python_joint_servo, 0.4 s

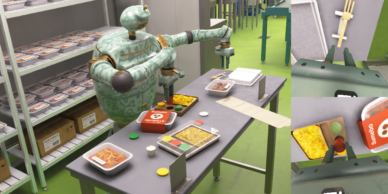R joints 107 29 -82 121 -122 119 44, 408 -80 82, -1 0 -100, 15 -99 -1, 35. L joints 142 97 -118 109 134 -127 136, 385 523 60, 0 0 -100, -98 20 0, 29. Torso joints 216. Base. Camera 1341 -1268 721, -62 68 -38, 76 65 -9
right.servo_j([1.870, 0.507, -1.435, 2.106, -2.137, 2.071, 0.763])
right.gripper.move(0.035)
left.servo_j([2.480, 1.699, -2.057, 1.897, 2.333, -2.208, 2.370])
left.gripper.move(0.029)
torso.move(0.216)
base.move(0.000, 0.000, 0.000)

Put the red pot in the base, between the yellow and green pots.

right.servo_j([1.824, 0.510, -1.468, 2.124, -2.184, 2.031, 0.793])
right.gripper.move(0.032)
left.servo_j([2.466, 1.703, -2.079, 1.894, 2.288, -2.155, 2.330])
